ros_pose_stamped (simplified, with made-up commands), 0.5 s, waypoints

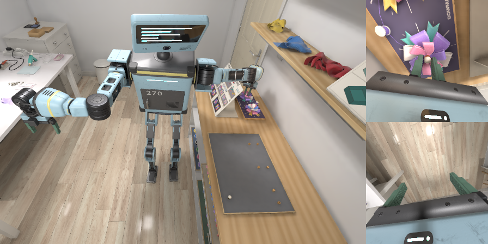R 376 -580 227, 0 0 -100, 0 100 0, 110. L -319 718 65, 0 0 -100, -50 -86 0, 22. Base. Camera 1035 61 969, -72 6 -69, 1 100 8
right_pose: {position: {x: 0.3760, y: -0.5804, z: 0.2267}, orientation: {x: 0.000, y: 1.000, z: -0.001, w: 0.000}}
right_gripper: {position: 0.1100}
left_pose: {position: {x: -0.3192, y: 0.7182, z: 0.0651}, orientation: {x: 0.966, y: -0.260, z: -0.001, w: 0.001}}
left_gripper: {position: 0.0216}
base: {forward: 0.0000, left: 0.0000, turn_left: 0.000}

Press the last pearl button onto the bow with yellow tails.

right_pose: {position: {x: 0.3759, y: -0.5802, z: 0.2268}, orientation: {x: 0.000, y: 1.000, z: -0.001, w: 0.000}}
left_pose: {position: {x: -0.2991, y: 0.7202, z: 0.0935}, orientation: {x: 0.966, y: -0.260, z: 0.000, w: 0.001}}
left_gripper: {position: 0.0306}
